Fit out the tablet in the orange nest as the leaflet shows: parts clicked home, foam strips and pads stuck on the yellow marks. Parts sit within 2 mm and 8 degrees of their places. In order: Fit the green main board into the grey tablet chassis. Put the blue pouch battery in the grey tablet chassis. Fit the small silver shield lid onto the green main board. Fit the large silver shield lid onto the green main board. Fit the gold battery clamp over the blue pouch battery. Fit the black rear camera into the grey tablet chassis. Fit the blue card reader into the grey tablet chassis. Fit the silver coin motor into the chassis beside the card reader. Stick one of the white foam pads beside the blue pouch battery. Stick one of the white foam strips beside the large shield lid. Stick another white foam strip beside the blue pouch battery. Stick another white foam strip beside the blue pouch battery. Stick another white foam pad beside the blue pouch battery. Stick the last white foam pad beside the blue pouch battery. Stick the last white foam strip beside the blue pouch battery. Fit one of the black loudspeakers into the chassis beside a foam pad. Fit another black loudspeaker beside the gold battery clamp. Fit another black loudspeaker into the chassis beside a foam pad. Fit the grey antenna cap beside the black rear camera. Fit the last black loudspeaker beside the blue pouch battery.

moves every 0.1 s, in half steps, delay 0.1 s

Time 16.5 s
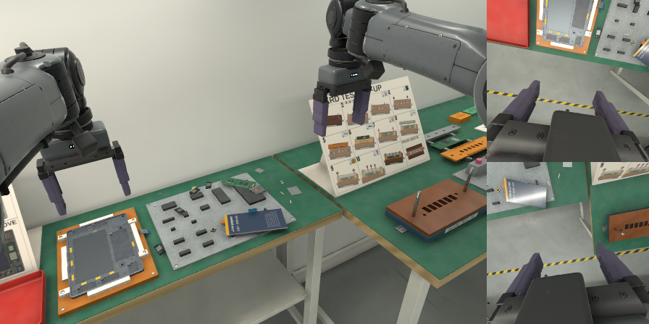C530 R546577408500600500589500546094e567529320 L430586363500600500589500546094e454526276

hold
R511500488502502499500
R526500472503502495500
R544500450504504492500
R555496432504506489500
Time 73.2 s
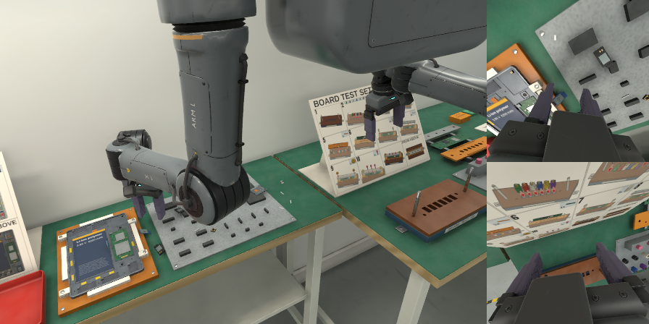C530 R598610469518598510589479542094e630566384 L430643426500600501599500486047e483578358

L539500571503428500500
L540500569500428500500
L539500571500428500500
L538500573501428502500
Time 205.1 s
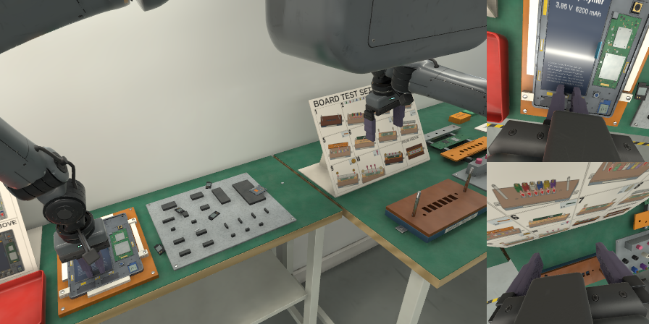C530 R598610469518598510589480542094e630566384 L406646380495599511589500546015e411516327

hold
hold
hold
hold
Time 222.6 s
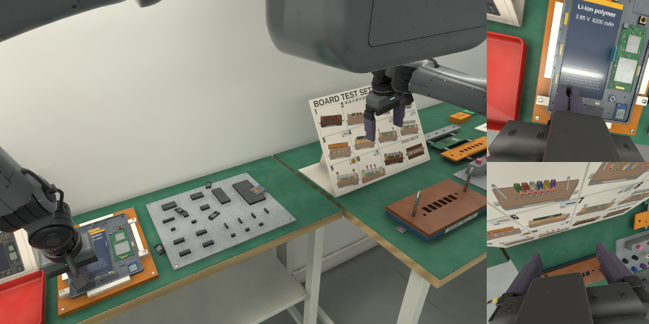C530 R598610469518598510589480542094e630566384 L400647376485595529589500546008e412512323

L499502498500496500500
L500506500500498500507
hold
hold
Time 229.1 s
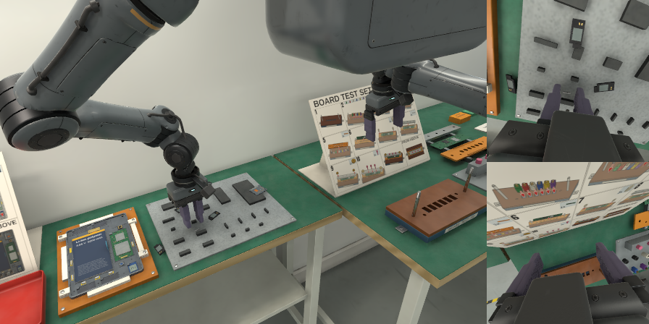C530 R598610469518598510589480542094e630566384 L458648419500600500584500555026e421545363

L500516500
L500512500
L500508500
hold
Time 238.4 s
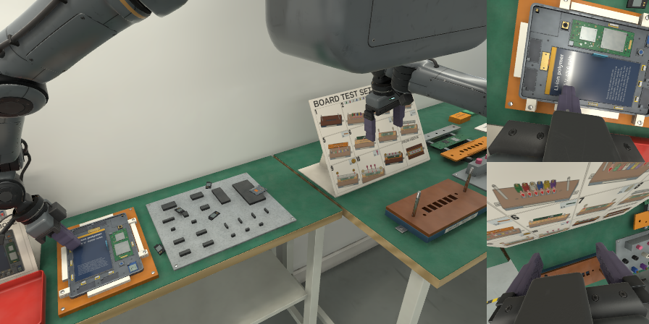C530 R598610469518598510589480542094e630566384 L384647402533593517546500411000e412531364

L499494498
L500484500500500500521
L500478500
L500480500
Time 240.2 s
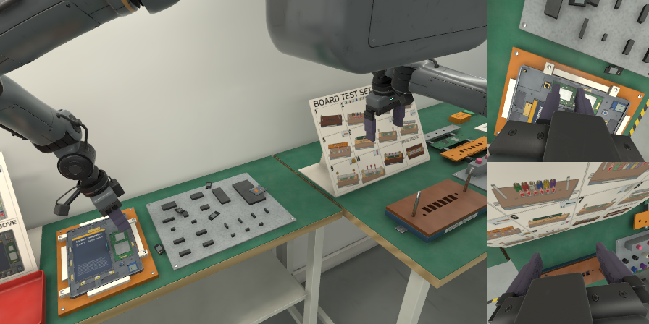C530 R598610469518598510589480542094e630566384 L416640413517598513561500421028e409522348

L613502538489482512500e511530543
L612502539489484512500
L612500539489484512500
L612502536488482510500
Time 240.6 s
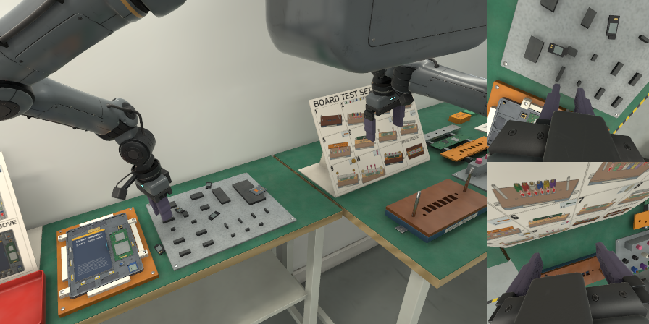C530 R598610469518598510589479542094e630565384 L441640422507600507571500430028e411529357

L613508538489484509500
L608512538491488508500
L584516528495492504500e544538568
L557518518
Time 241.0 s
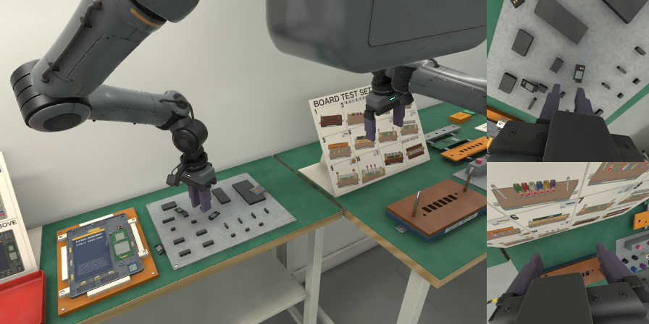C530 R598610469518598510589479542094e630566384 L465642430500600501578500438028e421541374

L525512508
hold
L500500500
hold
L500504500
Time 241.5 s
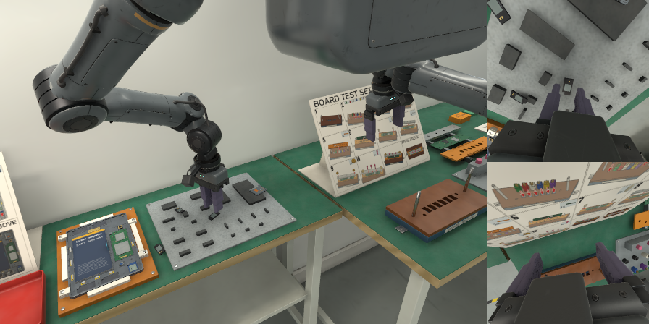C530 R598610469518598510589480542094e630566384 L470644432500600500579500438028e425545380

L499516498
L499526498
L500526500
L500522500
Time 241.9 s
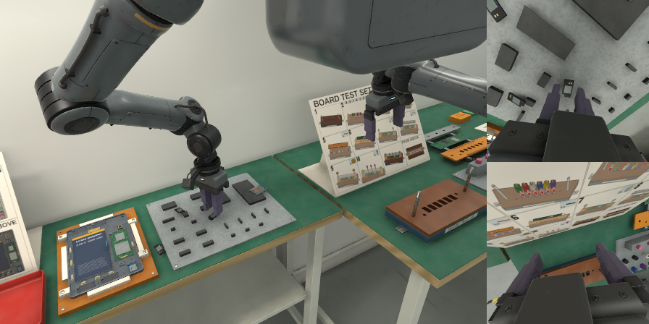C530 R598610469518598510589480542094e630566384 L470647431500600500579500438028e426546380

L501516502500500500500
L500512500
L500508500
hold
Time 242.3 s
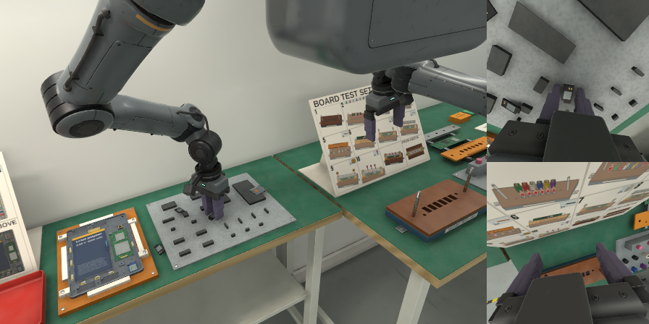C530 R598610469518598510589480542094e630566384 L470651432500600500579500438028e427547380

hold
L499502498
L499500498500500500485
hold
L500498500
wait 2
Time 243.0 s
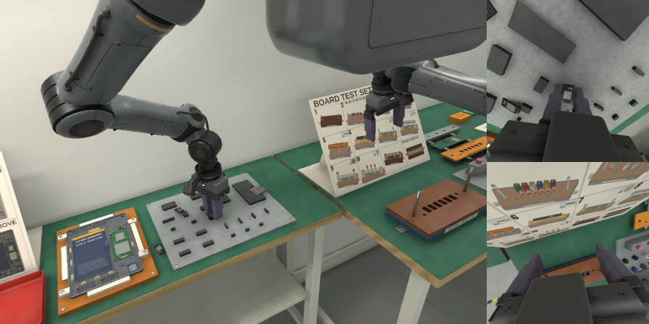C530 R598610469518598510589480542094e630566384 L470651431500600500579500438018e427547380

hold
hold
L500492500
L500482500
L498472501
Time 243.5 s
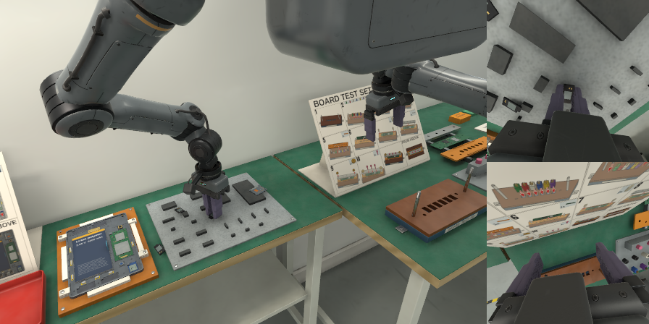C530 R598610469518598510589480542094e630566384 L470650431500600500579500438017e427547380

L498468501
L500478500
hold
hold
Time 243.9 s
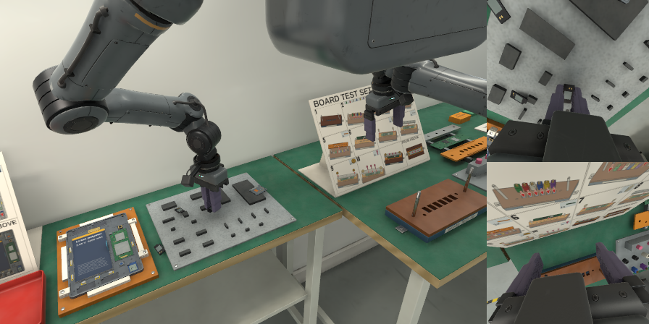C530 R598610469518598510589480542094e630566384 L470644432500600500579500438017e425545380

hold
L482490481500506500500
L461482460500510500500
L437486438500514500500
L424494423500518500500e454452424
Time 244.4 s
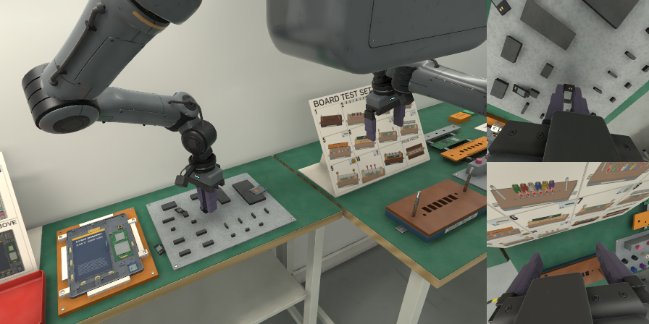C530 R598610469518598510589480542094e629566384 L464642426500600500575500434017e419541371

L418498415500520500500
L416498416500522500500
L418500415500522500500
L418500415500520500500
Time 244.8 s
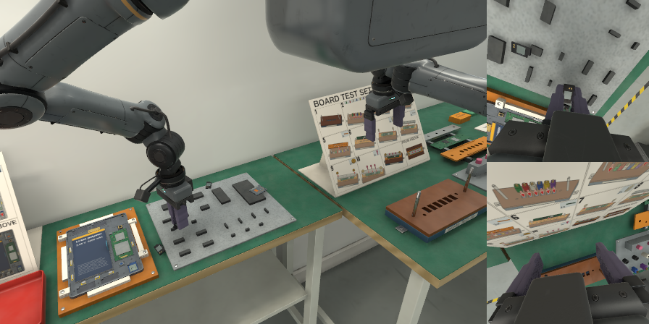C530 R598610469518598510589480542094e629565384 L448641409500600500565500424017e412532357

L417500413500520500500
L416502416500520500500
L416508416500518500500
L422514420501516502500
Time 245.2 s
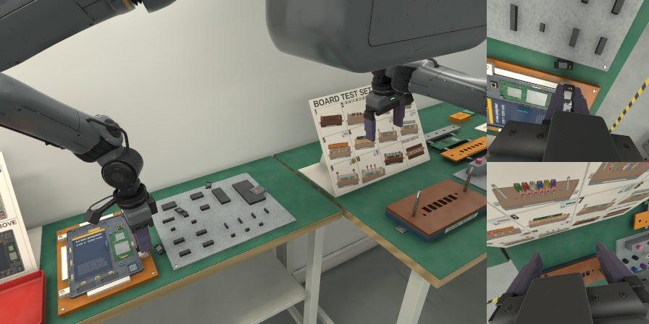C530 R598610469518598510589480542094e629565384 L430642391500600500553500415017e409520340

L440520438501510502500
L462522461
L483516483
L493506495498500501500
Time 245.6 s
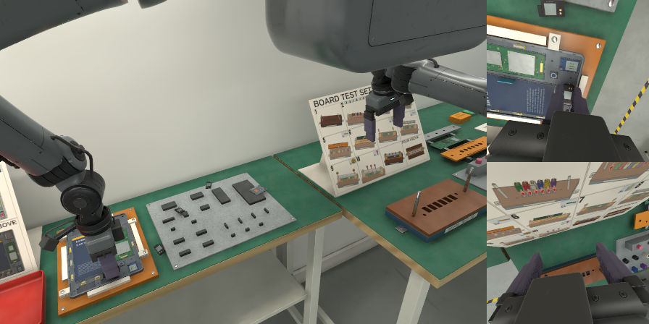C530 R598610469518598510589480542094e630565384 L416646377499600500546501411017e409515333

hold
hold
L501502502
L500506503
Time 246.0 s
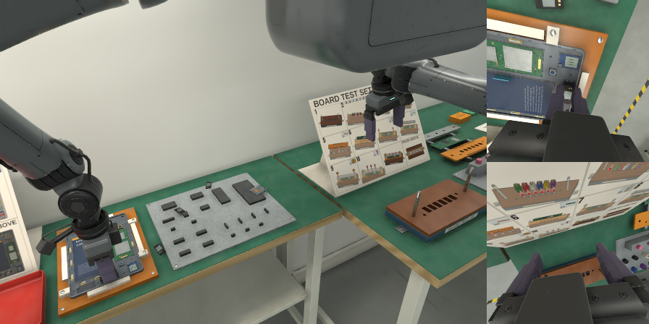C530 R598610469518598510589480542094e630565384 L416646376499600500546500411017e409515333

L500508503498500501500
L500506500498500501510
L500502500500500500505
hold
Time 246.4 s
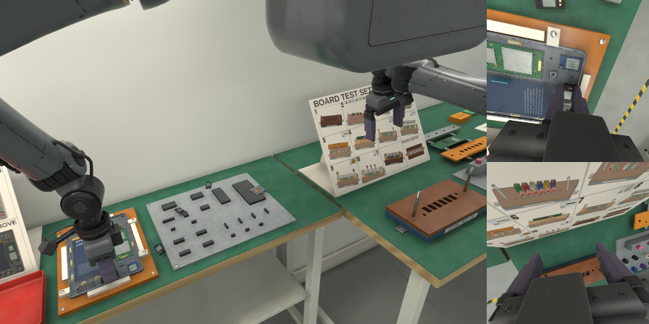C530 R598610469518598510589480542094e630565384 L416648377498600499546500411017e409517334

hold
hold
hold
hold
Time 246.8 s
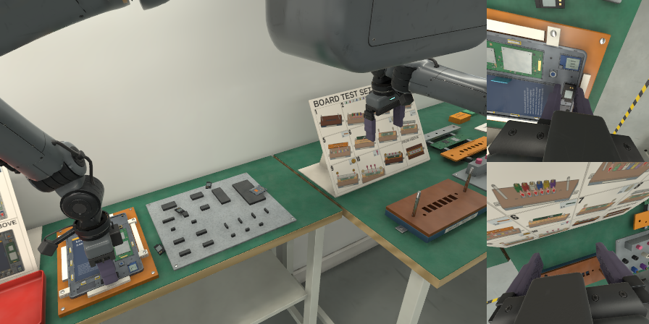C530 R598610469518598510589480542094e630565384 L415648377498600499546500411022e409517334

L500498500
L500494500500500500478
L500494500
hold
hold
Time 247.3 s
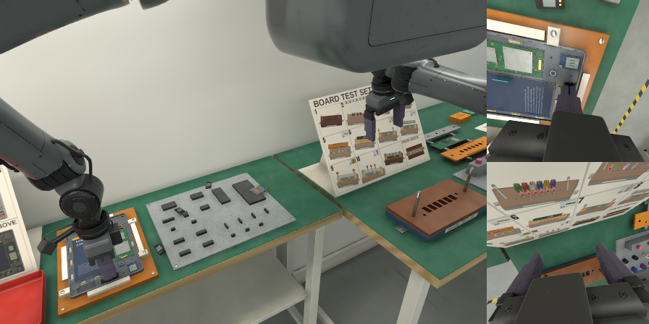C530 R598610469518598510589480542094e630565384 L415647377498600499546500411000e409516333

hold
L501502502500500497500
L504504502
L503506500502500499500
L502508499
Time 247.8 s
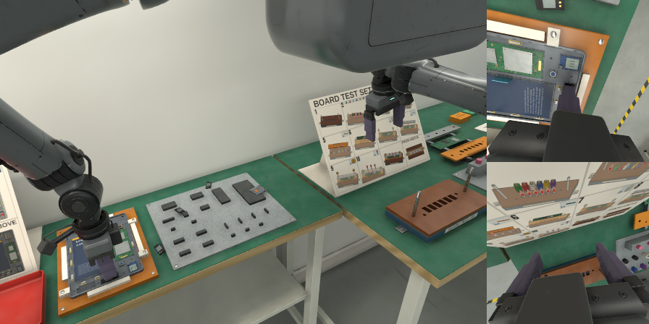C530 R598610469518598510589480542094e630565384 L416647377500600499546500411000e409516334

L500512500
L500518500
hold
hold
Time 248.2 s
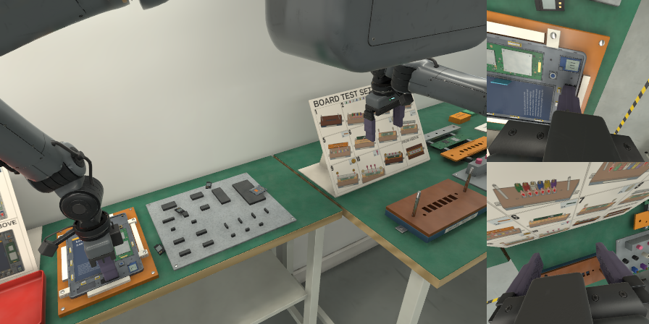C530 R598610469518598510589480542094e630565384 L416648377500600500546500411000e410517334

hold
L502502499
L503488503500502500540
L511476522500504500540
L520472546500508500540
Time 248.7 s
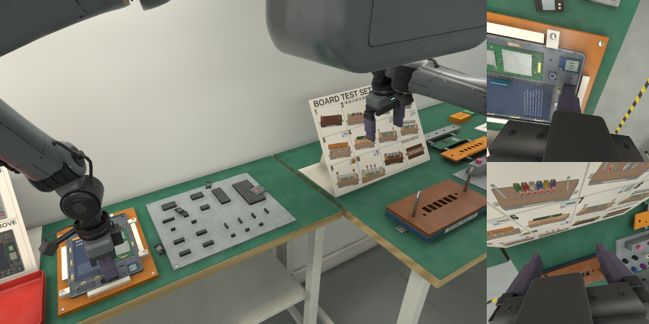C530 R598610469518598510589479542094e630566384 L416647377500600500546500411000e409516333

L538480576500512500540e494514542
L548490598500516500532
L553494610500518500500
L553498607500518500500
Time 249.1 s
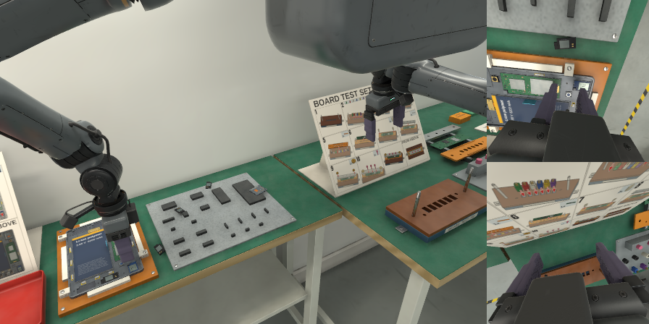C530 R598610469518598510589479542094e630566384 L424643393500600500537500407043e409520342

L552500605500518500500
L551500606500516500500
L552500608500516500500
L552500608500518500500
